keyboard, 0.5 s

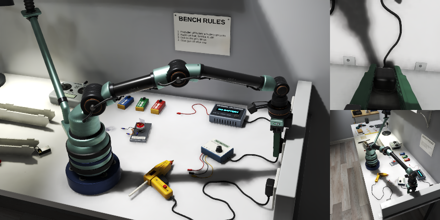R 310 926 1150, 4 100 0, 33 -2 95, 35. Camera 995, -3 55 83, 100 5 0

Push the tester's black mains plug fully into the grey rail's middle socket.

> d4 r1 s2 z15
